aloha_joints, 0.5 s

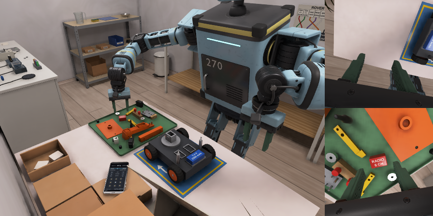R joints 73 64 -79 99 -105 76 -26, 435 -388 873, 1 0 -100, 88 -47 0, 56. L joints 105 72 -88 125 92 -93 53, 364 336 1051, 0 1 -100, 2 -100 -1, 55. Torso joints 495. Base. Camera 945 579 1517, -55 -66 -51, -76 65 -2
[1.836, 1.263, -1.543, 2.179, 1.612, -1.620, 0.933, 0.50, 1.282, 1.120, -1.376, 1.735, -1.837, 1.334, -0.461, 0.51, 0.495, 0.000, 0.000, 0.000]

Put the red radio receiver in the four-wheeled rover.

[1.836, 1.262, -1.543, 2.178, 1.612, -1.620, 0.933, 0.50, 1.246, 1.098, -1.388, 1.698, -1.860, 1.290, -0.476, 0.51, 0.496, 0.000, 0.000, 0.000]
